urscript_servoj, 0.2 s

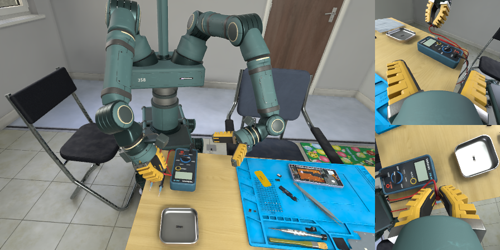R joints -12 74 -32 58 52 53 81, 729 -83 825, 14 48 -86, 94 -35 -5, 8. L joints 5 74 -26 72 84 79 33, 654 129 813, 19 -93 -31, -98 -21 0, 87. Torso joints 95. Camera 1156 -97 1272, -81 17 -56, 18 98 4
servoj([-0.2046, 1.2982, -0.5615, 1.0090, 0.9065, 0.9335, 1.4092]) # right
rq_move(232) # right
servoj([0.0800, 1.2936, -0.4589, 1.2526, 1.4664, 1.3826, 0.5690]) # left
rq_move(1) # left
set_torso([0.095])

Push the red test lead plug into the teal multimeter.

servoj([-0.1953, 1.2795, -0.5253, 1.0323, 0.8733, 0.9871, 1.2826]) # right
rq_move(233) # right
servoj([0.0797, 1.2930, -0.4590, 1.2536, 1.4665, 1.3823, 0.5685]) # left
rq_move(2) # left
